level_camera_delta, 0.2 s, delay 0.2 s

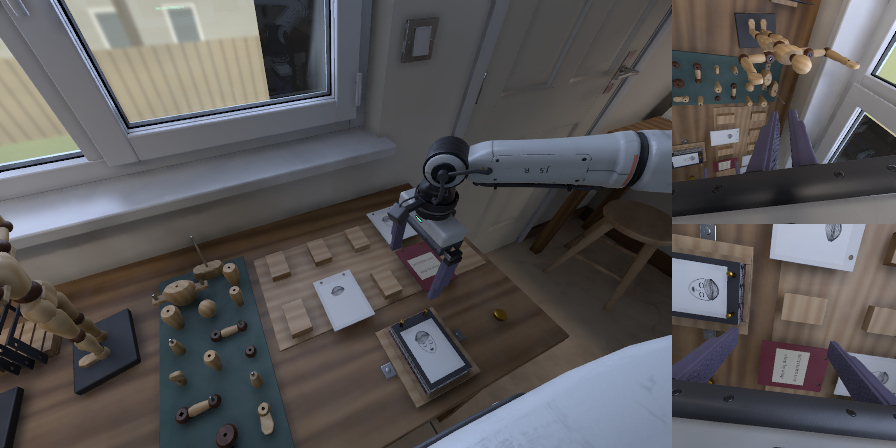R 166 489 364, 0 100 -1, -41 1 91, 128. L -378 152 177, 5 85 52, -68 -35 64, 14. Base. Camera 570, 0 70 71, 100 0 0

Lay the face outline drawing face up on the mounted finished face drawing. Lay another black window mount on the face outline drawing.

R493501608501500500500 L396528475484449487500 B500500500
